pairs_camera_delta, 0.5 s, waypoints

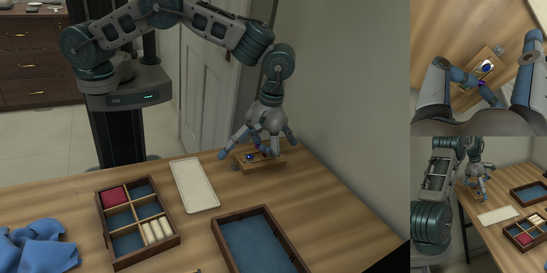R 153 41 748, -6 81 59, -33 -57 75, 8, tips 0 -13 128, 116 0 145, 0 14 127, -116 0 145. Camera 512, 6 -81 -59

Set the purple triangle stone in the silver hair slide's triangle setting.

position x=-1 y=+9 z=+6 rotation rx=+0.0 ry=-0.3 rz=-0.3 grip=-3 thumb thumb_x=+0 thumb_y=+1 thumb_z=-1 index index_x=+0 index_y=+0 index_z=+0 middle middle_x=+0 middle_y=-2 middle_z=-2 ring ring_x=+0 ring_y=+0 ring_z=-1
